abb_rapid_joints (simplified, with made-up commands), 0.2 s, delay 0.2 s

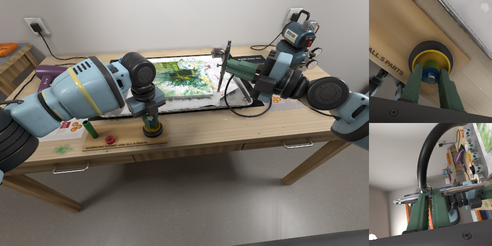R joints 80 61 -49 116 110 -12 -124, 579 -170 1026, 60 80 2, 0 2 -100, 8. L joints 110 16 -80 73 78 -93 -92, 591 75 816, 0 0 -100, 52 -85 0, 24. Torso joints 344. Base. Head -6 49. Camera 212 -8 1241, 65 -6 -76, -10 -100 0
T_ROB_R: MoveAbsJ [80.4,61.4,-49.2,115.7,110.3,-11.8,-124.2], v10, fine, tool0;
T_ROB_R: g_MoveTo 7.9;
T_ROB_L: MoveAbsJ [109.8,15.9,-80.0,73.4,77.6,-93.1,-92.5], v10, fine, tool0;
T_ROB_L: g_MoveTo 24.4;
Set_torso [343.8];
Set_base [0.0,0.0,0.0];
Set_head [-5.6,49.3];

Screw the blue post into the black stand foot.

T_ROB_R: MoveAbsJ [80.5,61.3,-49.3,115.6,110.2,-11.8,-124.1], v10, fine, tool0;
T_ROB_R: g_MoveTo 0.0;
T_ROB_L: MoveAbsJ [110.6,16.5,-82.0,73.7,78.6,-91.5,-140.1], v40, fine, tool0;
T_ROB_L: g_MoveTo 0.0;
Set_base [0.3,0.0,0.0];
Set_head [-5.7,49.3];
